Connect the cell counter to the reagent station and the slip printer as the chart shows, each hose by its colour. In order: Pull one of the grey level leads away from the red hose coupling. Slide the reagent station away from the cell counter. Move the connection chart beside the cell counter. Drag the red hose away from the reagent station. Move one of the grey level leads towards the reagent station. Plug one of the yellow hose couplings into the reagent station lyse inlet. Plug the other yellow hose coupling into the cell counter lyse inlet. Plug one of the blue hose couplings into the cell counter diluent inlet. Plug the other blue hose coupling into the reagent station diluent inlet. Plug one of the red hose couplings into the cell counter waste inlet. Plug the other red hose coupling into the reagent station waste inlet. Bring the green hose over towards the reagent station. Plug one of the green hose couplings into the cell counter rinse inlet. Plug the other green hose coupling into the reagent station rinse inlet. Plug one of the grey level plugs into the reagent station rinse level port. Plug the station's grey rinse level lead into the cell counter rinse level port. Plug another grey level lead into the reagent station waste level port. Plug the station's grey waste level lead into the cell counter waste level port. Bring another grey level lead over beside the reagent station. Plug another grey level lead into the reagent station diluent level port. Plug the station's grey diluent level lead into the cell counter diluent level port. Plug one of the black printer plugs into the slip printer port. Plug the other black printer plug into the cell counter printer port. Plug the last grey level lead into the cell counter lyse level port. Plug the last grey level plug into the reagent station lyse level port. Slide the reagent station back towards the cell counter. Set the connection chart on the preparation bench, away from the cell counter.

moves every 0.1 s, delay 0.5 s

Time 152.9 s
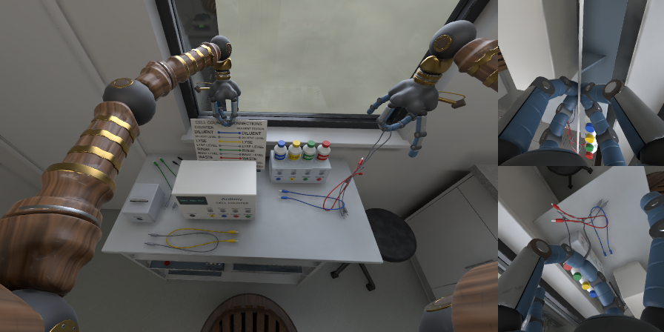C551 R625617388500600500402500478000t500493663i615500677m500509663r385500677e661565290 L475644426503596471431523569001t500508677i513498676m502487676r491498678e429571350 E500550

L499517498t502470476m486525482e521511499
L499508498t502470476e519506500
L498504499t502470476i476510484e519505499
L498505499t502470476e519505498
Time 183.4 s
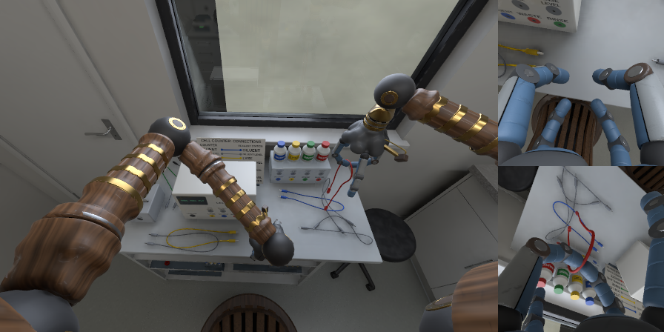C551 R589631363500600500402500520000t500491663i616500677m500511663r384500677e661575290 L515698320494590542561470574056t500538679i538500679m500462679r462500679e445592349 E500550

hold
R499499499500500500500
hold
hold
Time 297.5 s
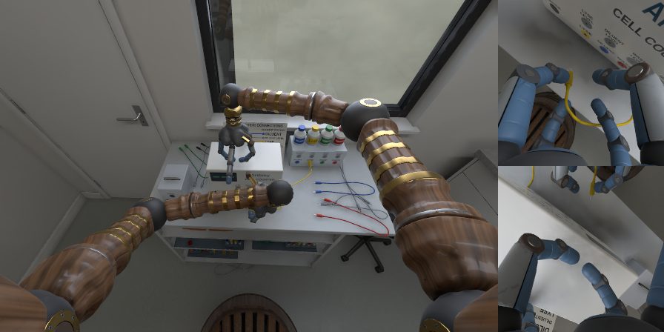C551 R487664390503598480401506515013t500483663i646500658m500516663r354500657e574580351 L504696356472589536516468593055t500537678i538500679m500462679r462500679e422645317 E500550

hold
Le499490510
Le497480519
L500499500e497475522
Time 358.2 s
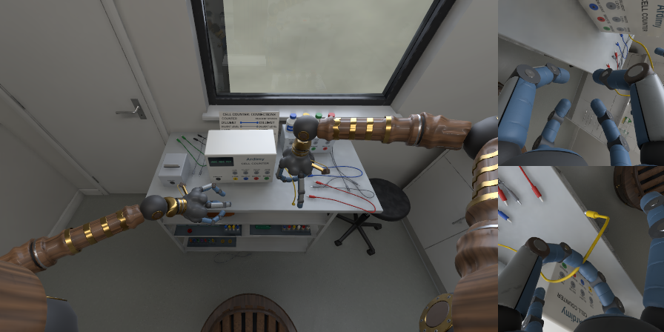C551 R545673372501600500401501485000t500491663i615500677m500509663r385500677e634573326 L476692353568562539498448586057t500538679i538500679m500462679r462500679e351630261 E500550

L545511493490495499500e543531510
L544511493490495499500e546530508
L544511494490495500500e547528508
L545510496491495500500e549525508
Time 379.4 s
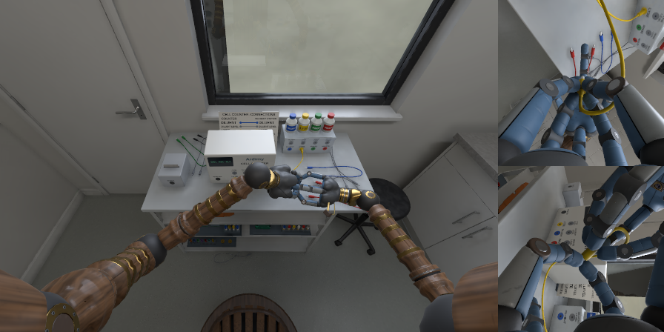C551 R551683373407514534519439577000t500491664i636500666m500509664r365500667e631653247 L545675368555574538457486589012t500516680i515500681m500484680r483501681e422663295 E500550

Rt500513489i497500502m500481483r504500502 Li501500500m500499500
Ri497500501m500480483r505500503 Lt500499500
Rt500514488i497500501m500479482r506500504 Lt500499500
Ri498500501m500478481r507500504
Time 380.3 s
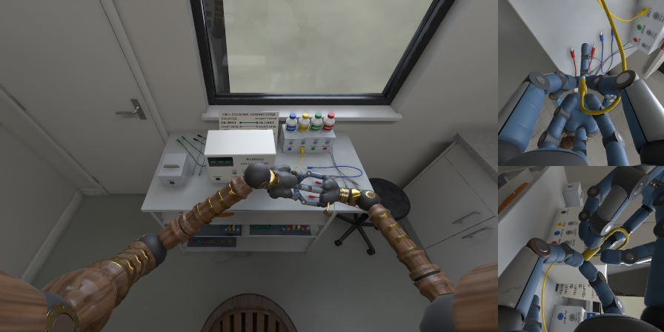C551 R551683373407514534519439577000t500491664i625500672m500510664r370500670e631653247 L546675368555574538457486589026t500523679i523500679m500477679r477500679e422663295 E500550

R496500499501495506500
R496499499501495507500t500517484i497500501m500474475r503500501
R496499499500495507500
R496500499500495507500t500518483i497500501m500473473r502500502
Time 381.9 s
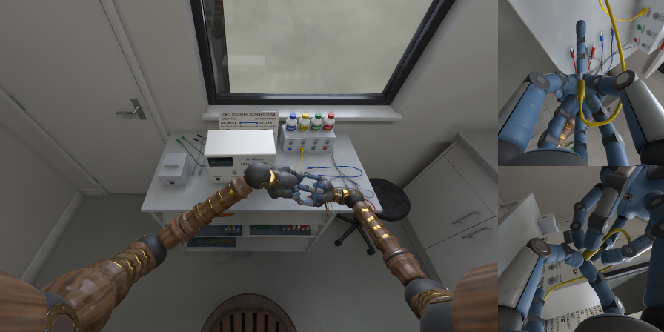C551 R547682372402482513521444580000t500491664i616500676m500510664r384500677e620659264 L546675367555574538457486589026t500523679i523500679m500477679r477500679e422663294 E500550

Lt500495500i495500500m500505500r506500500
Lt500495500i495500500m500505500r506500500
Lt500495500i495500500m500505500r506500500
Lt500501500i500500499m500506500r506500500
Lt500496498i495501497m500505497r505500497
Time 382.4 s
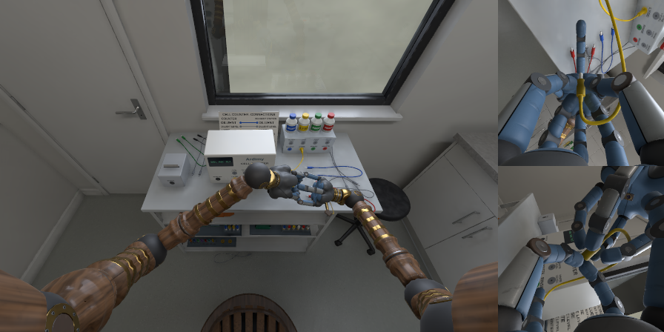C551 R547682372402482513521444580000t500491664i616500677m500510664r384500677e620659264 L546675367555574538457486589018t500519679i520500679m500481679r480500679e422663295 E500550

Lt500492496i489501495m500511494r511500494
Lt500488494i484500492m500515491r515500491
Lt500490495i487500494m500512493r512500493
hold
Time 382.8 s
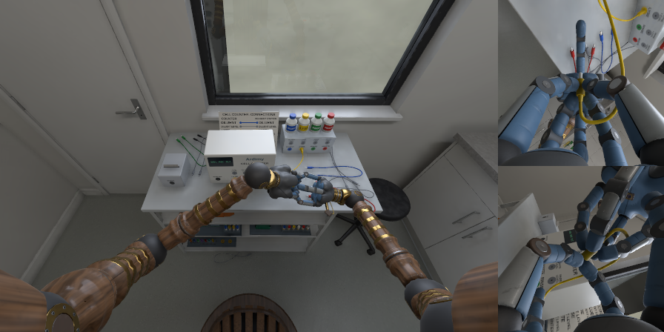C551 R547682372402482513521444580000t500491664i616500677m500510664r384500677e620659264 L546675367555574538457486589013t500516680i517499680m500484680r485500680e422663295 E500550

hold
hold
Li486501493m500512493r512500493
Rt500513489m500479482 Lt500490494i485501492m500514492r514500492
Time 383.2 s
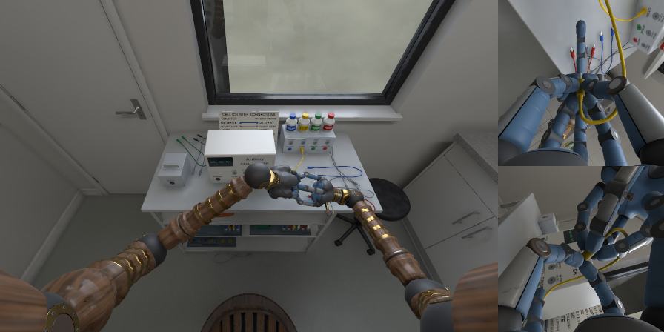C551 R547682372402482513521444580000t500491664i616500677m500510664r384500677e620659264 L546675367555574538457486589010t500515679i516499679m500486679r487500679e422663295 E500550

Rt500503497m500495496 Lt500489494i484501491m500515491r515500491
R498500500t500499500m500501500 L499499499t500488494i483501491m500516491r516499491
Rt500498500m500502500
R498499499t500497500m500503500
Rt500497500m500503500 Lt500489494i484501491m500515491r515500491
Rt500493500i510500495m500507500r490500495 Lt500491496i487501494m500511494r511500494
Rt500494499i520500489m500505499r480500489
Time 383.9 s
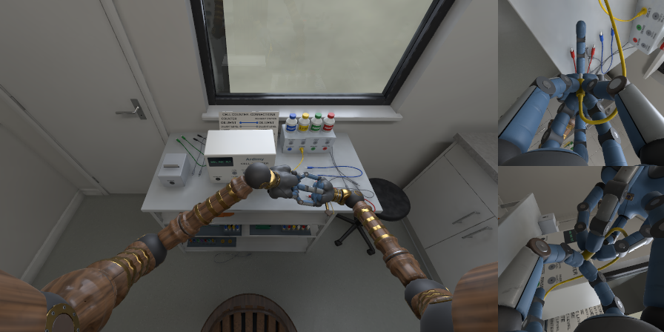C551 R547682372402482513521444580000t500491664i616500677m500510664r384500677e620659264 L545675367555574538457486589010t500515679i516499679m500486679r487501679e422663295 E500550

Rt500497499i518500490 Lt500491495r511499494
Ri516500490r485500490 Li487502493
Ri512500491r488500491
R499500500i510500492r490500492
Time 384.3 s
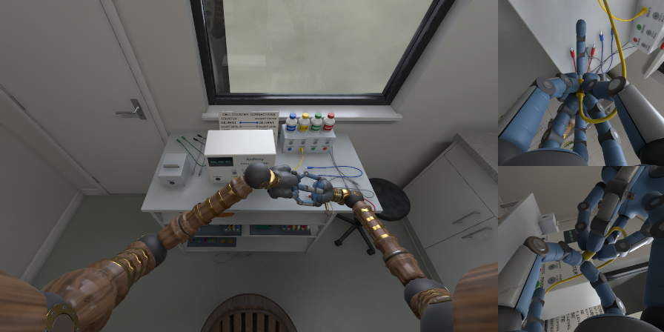C551 R547682372402482513521444580007t500487664i617500676m500513664r383500676e620659264 L546675367555574538457486589009t500515679i516499679m500486679r487501679e422663295 E500550

R500502501i507500494
R502505502r496500497
R507507502
R516506499
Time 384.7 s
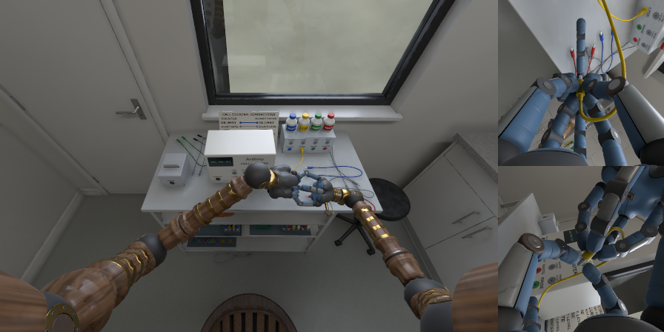C551 R547682372402482513521444580013t500484663i639500664m500517663r362500664e620659264 L546675367555574538457486589009t500515679i516499680m500486679r487501679e422663295 E500550

R525500495500500498500 L496501499501501500500
R532486491499500493500m500499500e525485491 L489505501503502502500
R532470490498500488500e538477483 L482510503507503505500
R521456492498499485500e542471483 L476514505510503508500
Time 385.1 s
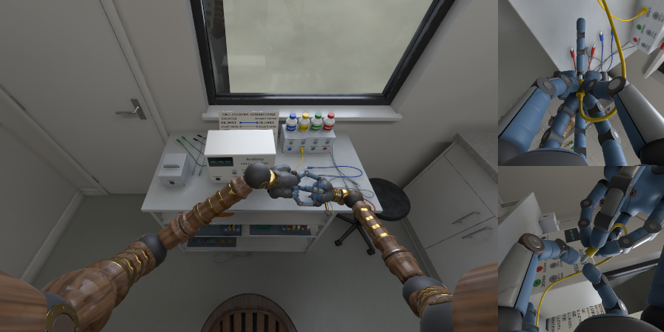C551 R549685373402482513521444580013t500484663i645500658m500517663r354500658e619659266 L546675367555574538457486589009t500515679i516499680m500486679r487501679e422663295 E500550

R507449498498499483500e541466491 L473516506512504509500
R495450507498499482500e538460505 L473516507512505510500
R486454513497500482500e535457518 L475515506512505510500i486503492m501511494r511498494
R481459517497500482500e531454527 L476514505512504511500
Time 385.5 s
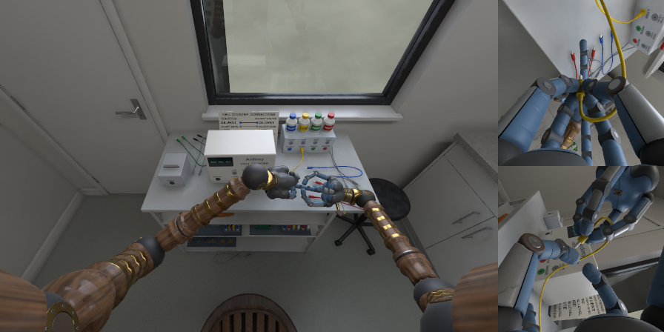C551 R561680370401492514516443581013t500484663i645500658m500516663r354500658e629653261 L541677368554574541460480589009t500515679i516499680m500486679r487501679e419663292 E500550

R478465518498500482500e525451534 L478513505511504511500
R473472519498500483500e518450541 L479513504511504511500
R468479520498501483500e512449547 L479513504511504511500
R464486520498501482500e505448552 L479512504511504512500
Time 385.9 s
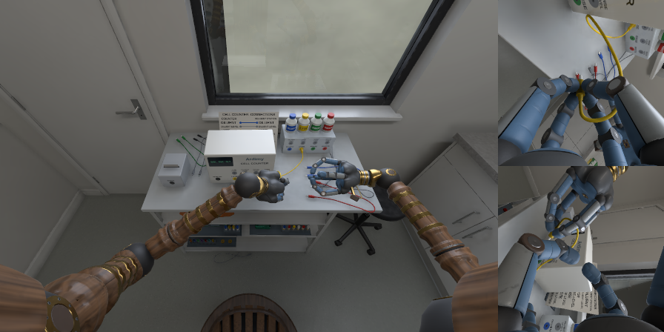C551 R561660373403519513500444583012t500484663i645500658m500516663r354500658e646636262 L530684372546573551471459586009t500515679i516499680m500486679r487501679e411664287 E500550

R463491519498500482500e497447555 L479512504511504512500
R463495519498500482500e489447557 L480512504510504512500
R462498518498501482500e481447558 L480512504510504512500
R462501516498501482500e473447558 L481512504510504512500
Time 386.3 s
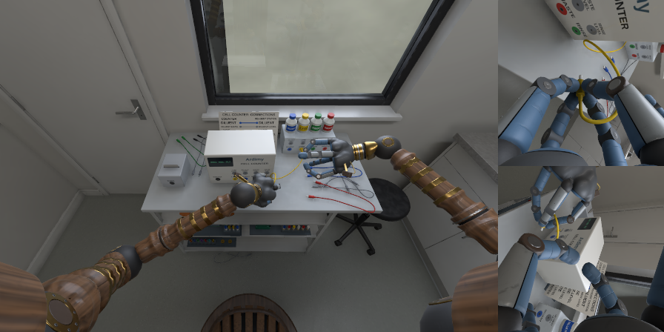C551 R550648382412545511485450585012t500484663i645500658m500516663r354500658e655613279 L521691374538570560484441579009t500515679i516499680m500486679r487500679e403662286 E500550

R462502516498500482500 L481512504510504512500i487501493m500511494r511500494
R461503516497500482500 L480512504510504513500
R460504517498500481500 L480512504510503513500
R459506517498500481500e439463552 L479513505509503513500e493495502
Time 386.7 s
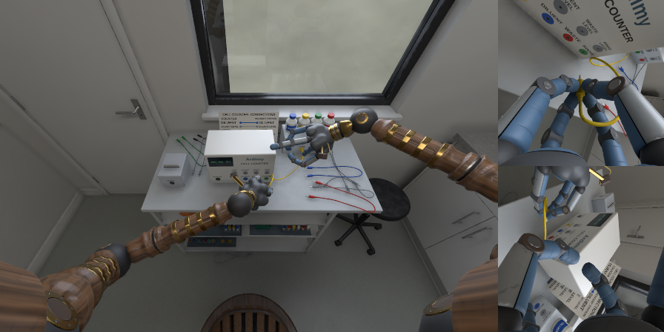C551 R535647390427568509472459587012t500484663i645500658m500516663r354500658e651589303 L512696377529566569502427569009t500515679i516499680m500486679r487500679e396659286 E500550

R458506517498501482500e433467547 L479513505509503513500
R458507517498501482500e428481542 L479513505509503513500
R457508517499500482500e426505537 L479514505509502513500
R455510518498500482500e424524531 L479514506508502512500
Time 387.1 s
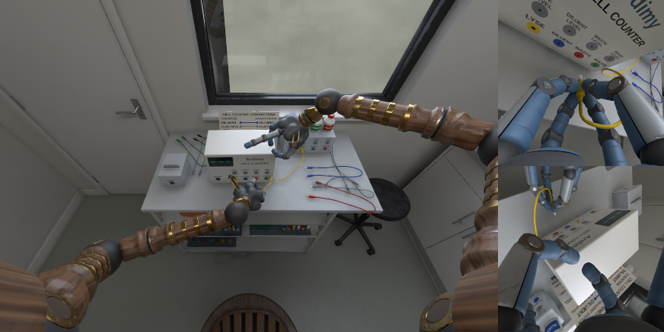C551 R519650398449586506462472588012t500484663i645500658m500516663r354500658e633570327 L504701379521560578520420556009t500515679i516499680m500486679r487501679e391655288 E500550

R456514518498500483500e419531525 L478515507508502513500e496498504
R457519517499500484500e417526518 L475517509508501513500m500512493r512499493e497495505
R460521516499500486500e419525510 L475517511508501512500e499493506
R475524508500500491500e445526503 L482515512505501509500e501496506
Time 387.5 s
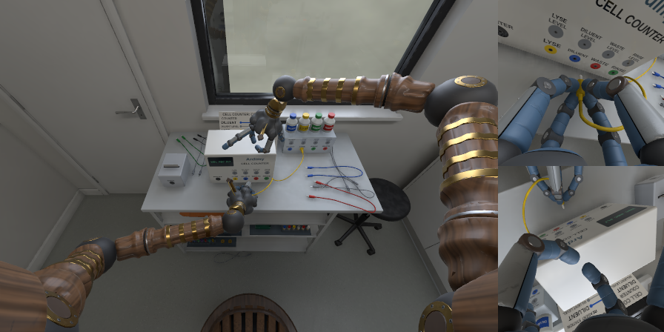C551 R501654406473596503457486589012t500484663i645500658m500516663r354500658e604563344 L495708382513552584539419544009t500515679i516499680m500486679r487501679e389653288 E500550

R493525501e476520500 L492510513503501505500
R504515499e495513499 L500504508
R505505498e499507499 L502500502500500501500
R503500498e497503500
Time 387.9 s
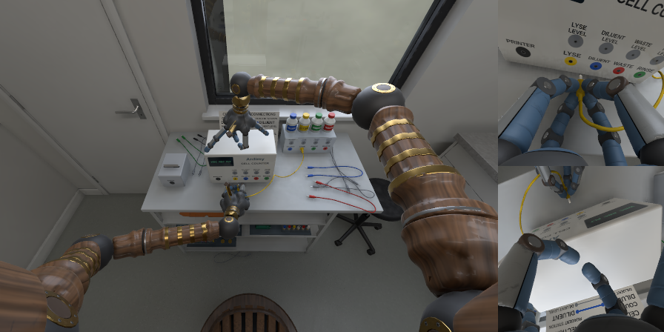C551 R483661414496600499455499589012t500484663i645500658m500516663r354500658e569573352 L484715387506543590555423533009t500515679i516499680m500486679r487501679e387651290 E500550

R500500498500500500500
hold
hold
hold
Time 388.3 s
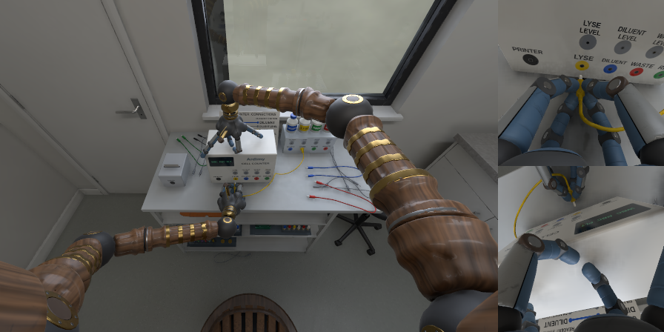C551 R481668414500600500455500589012t500484663i645500658m500516663r354500658e564579352 L482718390505541591559425531009t500515679i516499680m500486679r487501679e388650291 E500550

R503499499 L502499499
R504499498 L503499500
R504499498
hold
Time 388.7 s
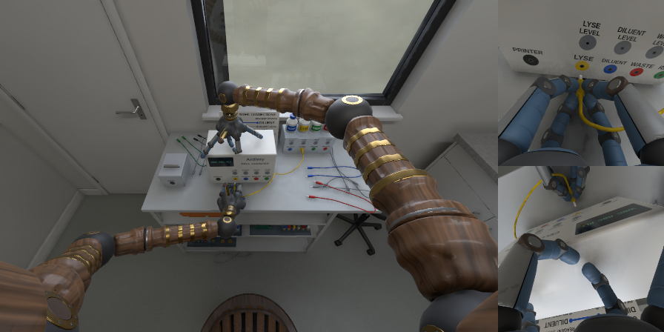C551 R481668414500600499455500589012t500484663i645500658m500516663r354500658e564579352 L482718391505542591559425531009t500515679i516499680m500486679r487501679e388650291 E500550

hold
R500500499 L501499499
R500505499 L502499501503499503500
R500510498 L502500504507499507500
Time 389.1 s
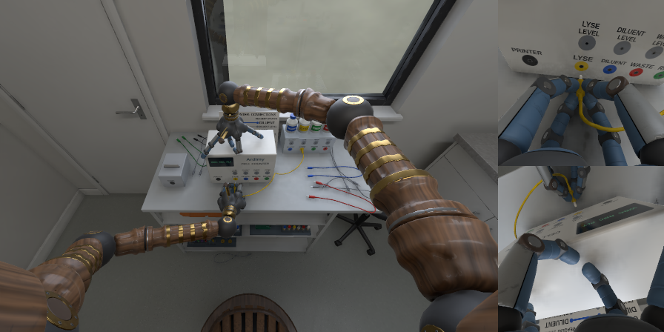C551 R482668414500600500455500589012t500484663i645500658m500516663r354500658e564579352 L482718391505542591559425531009t500515679i516499680m500486679r487501679e388650292 E500550

R501510498501500500500 L503500506508499509500
R502508499m500501501 L502500506508499508500
R502510499 L502500505505500505500
R502513499t500498503 L500500505
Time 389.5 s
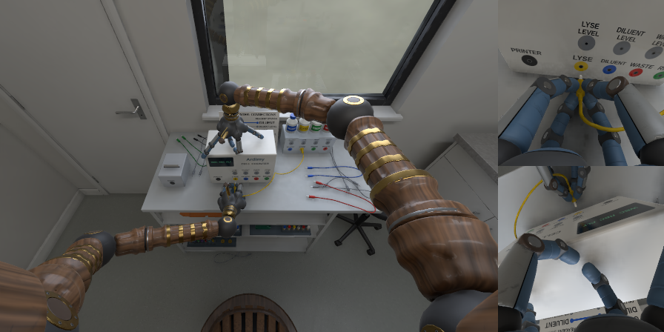C551 R482669414500600499455500589012t500484663i645500658m500516663r354500658e564579352 L482718391503540591560426530009t500515679i516499680m500486679r487501679e390651292 E500550

R501515499t500500501i499500501m500498500r501500501 L500501505
R501517499t500504499i494500505m500492496r505500505 L500503505
R502517499t500508496i492500506m500486491r507500506 L500502506
Rt500509495i492500506m500483488r508500507 L500500506
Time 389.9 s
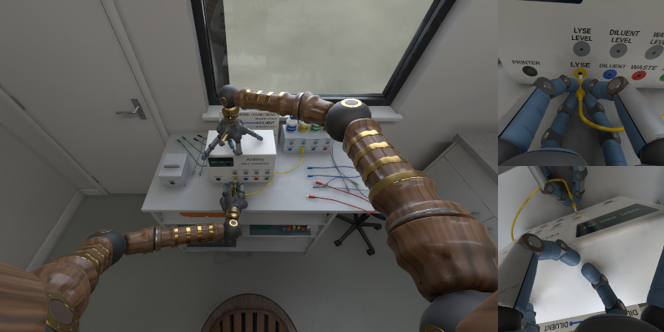C551 R481671415500600500455499589009t500485660i645500658m500514660r354500658e563581352 L482718395499531595568430523009t500515679i516499680m500486679r487501679e395653295 E500550

Rt500506498i492500506m500488492r511500509 L501499504
Rt500504500i492500505m500491495r512500509 Lt500491495i486501492m500513493r513499493
Rt500502501i492500505m500493497r510500508 Lt500490494i485502491m501515492r514499492
Rt500501502i492500505m500495498r508500506 Lt500489494i483502490m501516491r516499491
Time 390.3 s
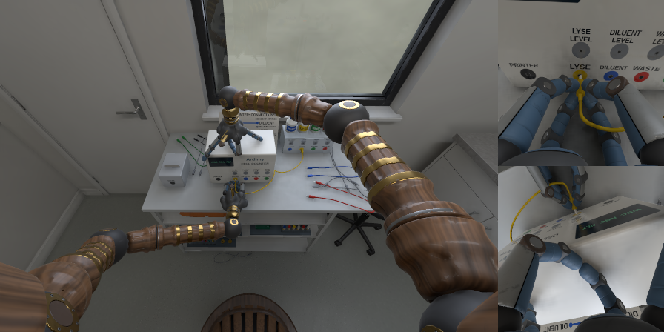C551 R481673416500600501455499589000t500491655i641500662m500507655r354500658e562582353 L482719398499530595568430523009t500515679i516499680m500486679r487501679e396653296 E500550

Rt500500503i492500505m500497500
Ri493500504 L500499504
Ri493500504m500498500 L500499506
Ri493500504 L500499507
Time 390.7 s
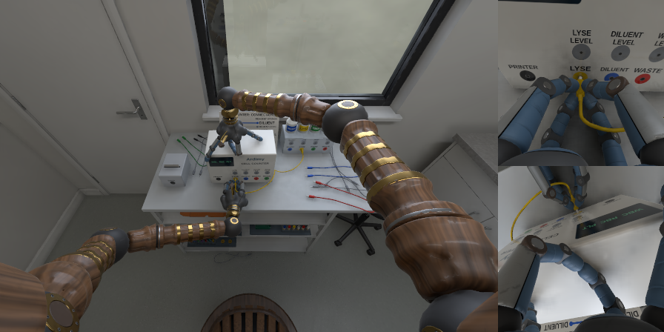C551 R481673416501600502455499589000t500491655i631500668m500507655r356500659e562582353 L482718398499530595568430523009t500514679i516498679m499486679r487500679e396653297 E500550

Rt500499504i494500503m500498501 L500499506
Ri494500503
Rt500500503m500497500 L500500505
Ri498500501
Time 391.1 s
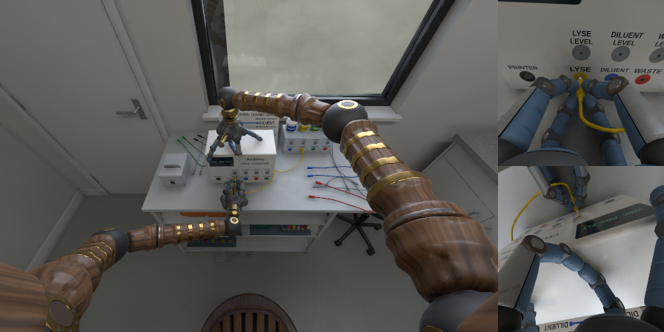C551 R481673416501600501455499589000t500491655i623500673m500507655r356500659e562582353 L482718399499530595568430523009t500514679i516498679m500486679r487500679e396653297 E500550

Rm500498500
hold
Rm500498501
Lt500486492i479502488m501521488r520500488
Rm500497500 Lt500476484i465502475m501534475r534500475
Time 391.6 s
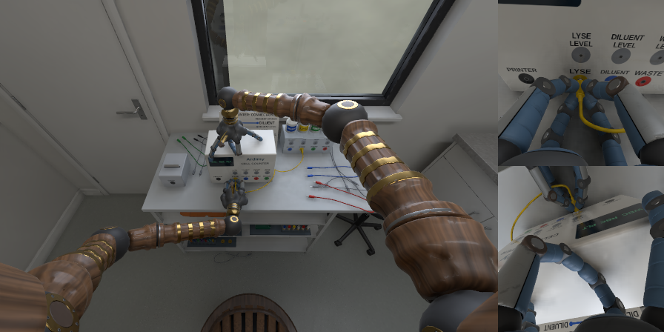C550 R482673416501600501455499589000t500491655i616500677m500507655r356500659e562582353 L482718400499531595568430523009t500514679i516498679m499486679r487500679e396652298 E500550

Lt500467475i453502460m501546460r546500460
L499500508t500467474i453502459r546500459
L499500512m501546460
L498500515t500468475i454503460
L498501516
Rm500498500 L498501514
hold
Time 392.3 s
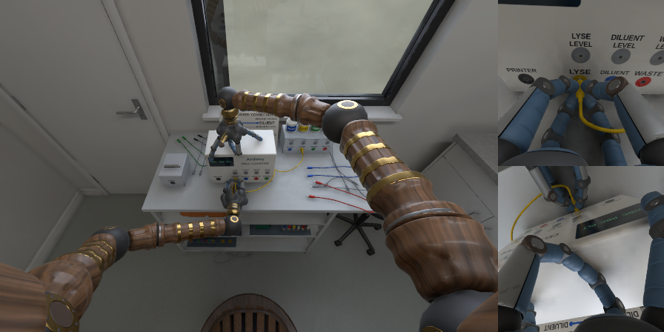C550 R482673416501600501455499589000t500491655i616500677m500507655r356500659e562582353 L482718400499530595568430523007t500513678i515497678m499486678r488501678e396652298 E500550

Rt500499504m500498501
hold
L498501510
L498501506
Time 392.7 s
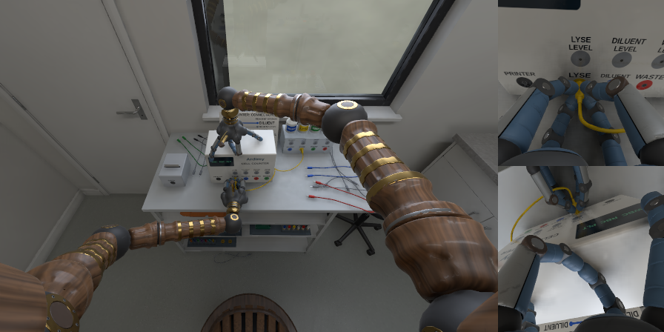C550 R482673417501600502455499589000t500491655i616500677m500507655r356500659e562582354 L483718403499530595568430523006t500511677i514495677m497486678r489501678e397652299 E500550

L499501503
L500501500
Rm500499501 L500501497
Rt500498504 L500501495
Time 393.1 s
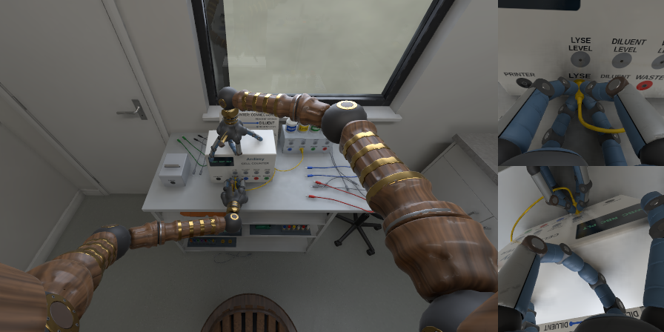C550 R482673417501600502455499589000t500491655i616500677m500508655r356500659e562582354 L482718403499530595568430523005t500511676i514495677m497486678r489501678e397652300 E500550

Rm500500502 L501501495
L501501495e501504496
Rt500500503m500498500
Rt500501502m500496499
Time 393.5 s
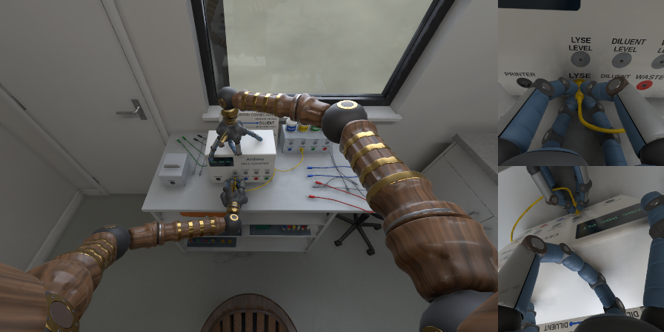C551 R481673416501600501455499589000t500491655i616500677m500507655r356500659e562582353 L482718402499530595568430523006t500511677i514495677m497486679r488501678e396652298 E500550

R502511499r505500504 Lt500470477i455504462m503546460r544498460
R502504499t500498504i508500496m500500502e500501500 Lt500482486i469504476m503532474r530498475
R503493498t500493506i517500491m500508506r501500501 Lt500506497i498504493m503502492r500498493
R503477498t500489508i527500483m500514508r499500499 Lt500524502i521504501m503479500r477498501
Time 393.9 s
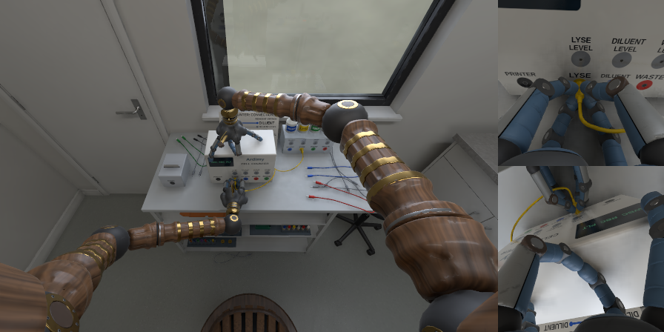C551 R481673415501600501455499589000t500490654i616500677m500507654r356500659e562582353 L482718401499530595568430523006t500512677i514495678m497486679r489502678e396653297 E500550

R505462498499501502500t500490505i520500487m500513506r497500497 L501499494t500526503i525504502m503474502r473497502
R513458497500502501500t500494503i514500489e514479501 L502496494t500523503i526503503m502473504r472498504
R523463498500503500500i507500494m500504501e519480500 L501497495t500508501i512501502m500480503r487500502
R534474501499503500500e525487498 L501496487t500501500i503500500m499486501r497500500
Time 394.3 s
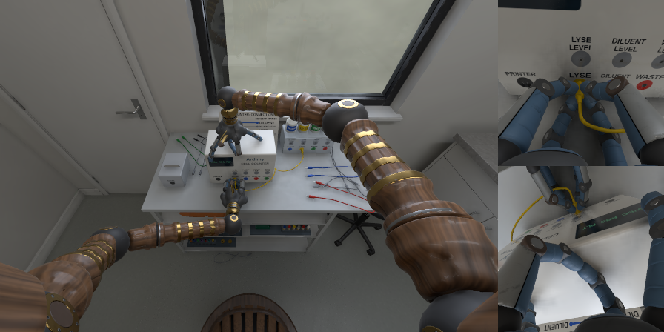C551 R482672415501600501455500589000t500490656i619500675m500507656r356500659e563580352 L482718400499530595568430523007t500513677i514496678m497486678r488502678e396652296 E500550

R540484501499503500500e529493497 L501493477t500498500i498500500m498491501
R543491501499503500500e533496494 L502487465t500498500i498500500r502500500
R544494500499504500500e533498494 L502481456m499505500e494502493
R545494500500504500500e532498493 L501472456m500507500e486499489
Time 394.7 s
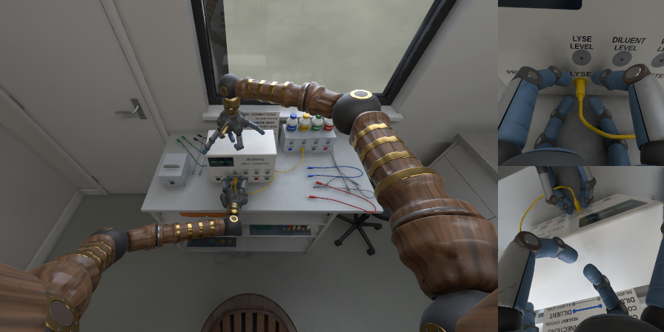C551 R485657414500600501457499590022t500479663i643500660m500520663r355500658e571571352 L482717399499531595568430523055t500540679i538500678m502465678r462500679e395652295 E500550

R545497500500504500500e530500492 L504467461m500507500e492501491
R544498500500504500500e528501491 L517466470m500504500e503505496
R544499500500504500500e527501491 L532470478e520511500
R545500501499504500500e526501490 L542475484501499498500e531517500
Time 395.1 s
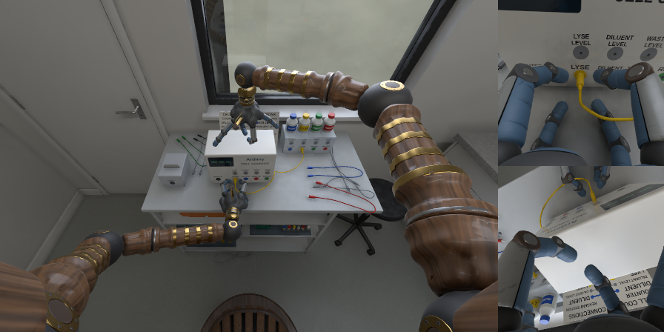C551 R502651415500600500461500592023t500479663i646500658m500521663r354500657e586568349 L482713387499531595568430523064t500538679i538500679m500454679r462500679e390652291 E500550

R545500501499505500500e525501490 L547478487502499495500m500501500e537519498
R544502500500505499500e524502489 L548481488502500494500e538520496
R543503499500504499500e523503488 L547481489502500494500e539519495
R543505500500504500500e522505488 L547482489503500493500e540518493
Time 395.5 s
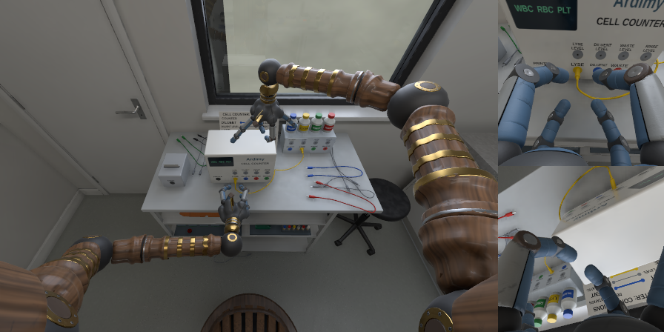C551 R522649416500600501467499594023t500479663i646500658m500521663r354500657e602567346 L488699373499531595568430523057t500538679i538500679m500461679r462500679e390653289 E500550

R542508501500505500500e520506488 L547483490503501493500e541516491
R541513500500505499500e518509488 L547484490502501493500
R539518500500504499500e515511490 L544484491502501494500e541513489
R536523500500504500500e512513492 L535487492502501495500
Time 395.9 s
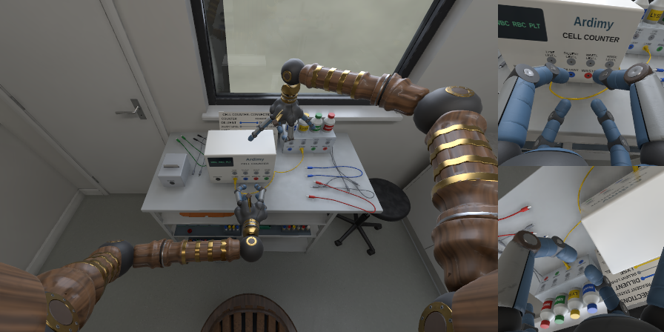C551 R541650417500600500474500597023t500479663i646500658m500521663r354500657e614567340 L507690367500530595563426523056t500538679i538500679m500462679r462500679e406662287 E500550

R531527499500504500500e511517491 L524491495
R525530500500504499500e506519493 L511493498
R521536499500504499500e502521496 L502498498501501499500
R516539499500504500500e499523498
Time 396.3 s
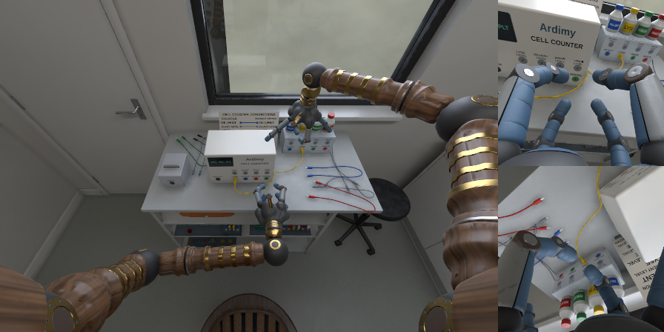C551 R560656418500600500481500598023t500479663i646500658m500521663r354500657e623571334 L528684364503527596555419521056t500538679i538500679m500462679r462500679e425670282 E500550

R514540500501504500500e498524498
R512541499501503499500e496525498
R512540499501503499500e494524499
R511539499501503500500e493523500
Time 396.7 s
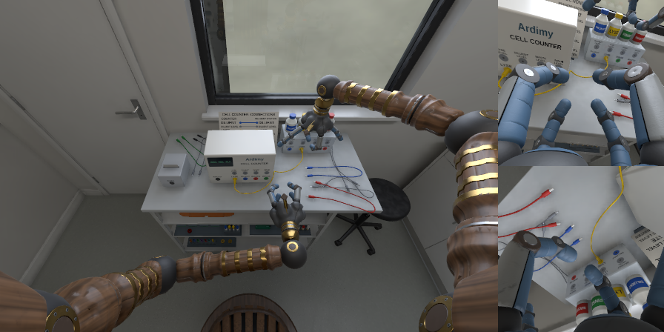C551 R573668418500600500487500599023t500479663i646500658m500521663r354500657e626578331 L537680362504526596553417520056t500538679i538500679m500462679r462500679e431671281 E500550

R508536499501502500500
R504528498
R501519499500501499500
R499509499 L499499499
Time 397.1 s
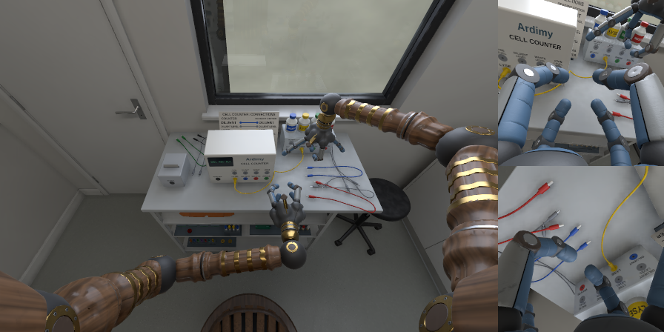C551 R580686418500600499492501600023t500479663i646500658m500521663r354500657e626587329 L537679362505526597552417520056t500538679i538500679m500462679r462500679e431670281 E500550

R498501499501500500500
hold
hold
hold
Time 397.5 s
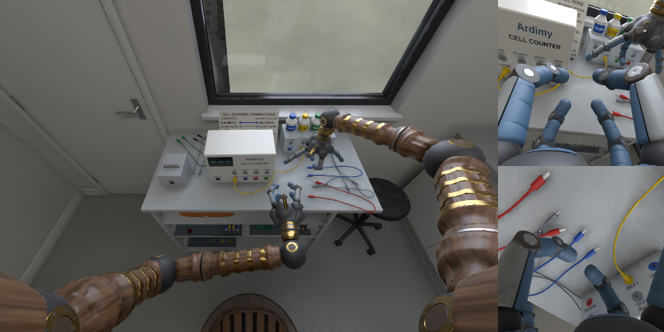C551 R583701418500600500494500600023t500479663i646500658m500521663r354500657e623595329 L537679362505526597552417520056t500538679i538500679m500462679r462500679e431670281 E500550

R499499499
R498499499 L497499499
R497499499
R497498499 L497500499
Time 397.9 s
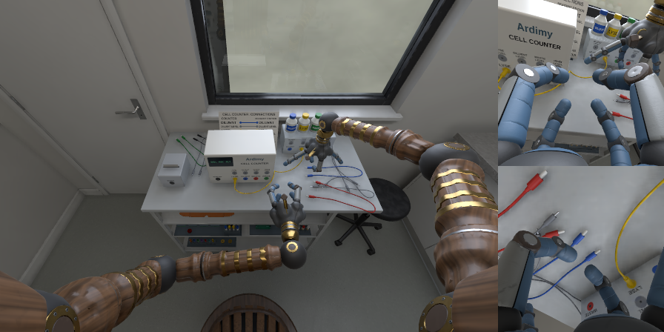C551 R583703419500600500495500600023t500479663i646500658m500521663r354500657e624596329 L537679362505526597552417520056t500538679i538500679m500462679r462500679e431670281 E500550

L498500499
hold
hold
R498508499500498500500
